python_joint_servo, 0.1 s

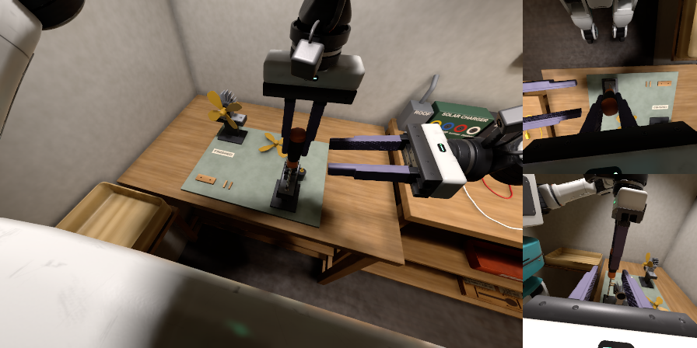R joints 50 60 -53 112 -41 50 -68, 410 -55 294, -1 97 -23, 100 1 0, 56. L joints 114 16 -96 93 -67 89 -100, 421 23 286, 0 0 -100, -8 100 0, 28. Torso joints 395. Base. Head 15 53. Camera 141 19 555, 58 16 -80, 26 -97 0
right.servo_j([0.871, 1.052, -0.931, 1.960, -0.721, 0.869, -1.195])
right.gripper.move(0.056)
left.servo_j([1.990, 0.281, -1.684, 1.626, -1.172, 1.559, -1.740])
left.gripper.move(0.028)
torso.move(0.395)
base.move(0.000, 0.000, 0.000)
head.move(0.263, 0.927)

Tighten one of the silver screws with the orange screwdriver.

right.servo_j([0.873, 1.053, -0.931, 1.961, -0.721, 0.868, -1.192])
left.servo_j([2.044, 0.273, -1.747, 1.622, -1.120, 1.516, -1.283])
left.gripper.move(0.019)
torso.move(0.394)
